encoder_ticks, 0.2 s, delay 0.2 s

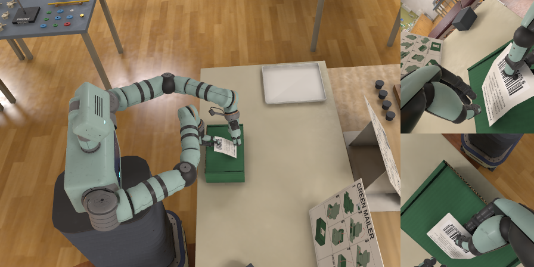R joints 91 -1 -74 67 94 -118 -42, 494 117 141, 84 -25 -47, -48 5 -88, 0, tips 12 32 104, 16 41 105, 4 40 103. L joints 69 44 -52 75 120 -79 -24, 571 114 137, 0 0 -100, -15 99 0, 8, tips 13 -29 104, 18 -50 105, 3 -49 105. Torso joints 239. Base. Camera 425 -829 1519, 0 59 -80, 98 -15 -11
3079,2032,1210,2815,3117,710,1570,0,12,32,104,16,41,105,4,40,103,2833,2551,1458,2901,3414,1150,1780,8,13,-29,104,18,-50,105,3,-49,105,239,0,0,2048

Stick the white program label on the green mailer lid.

3078,2035,1212,2817,3117,712,1568,0,12,46,98,16,33,102,4,35,100,2831,2553,1460,2901,3414,1152,1778,8,13,-29,104,18,-50,105,3,-49,106,239,0,0,2048
